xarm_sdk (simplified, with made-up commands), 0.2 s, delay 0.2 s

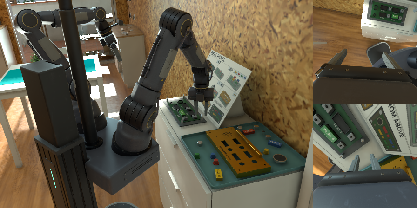R 427 -235 888, 0 0 -100, 41 -91 0, 33. L 336 212 1123, 27 -15 -95, -50 -86 0, 110. Base. Camera -556 -874 1493, 66 62 -43, 66 -75 -7
right.set_servo_cartesian([427.3, -234.7, 888.4, -180.0, -0.2, 24.5])
right.set_gripper_position(254)
left.set_servo_cartesian([336.0, 212.0, 1123.2, -179.9, -17.8, -30.3])
left.set_gripper_position(850)
base.move(0.0, 0.0, 0.0)

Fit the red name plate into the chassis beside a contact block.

right.set_servo_cartesian([414.1, -335.1, 888.7, -180.2, 0.2, 2.3])
left.set_servo_cartesian([335.8, 211.8, 1123.3, -179.9, -17.9, -30.3])
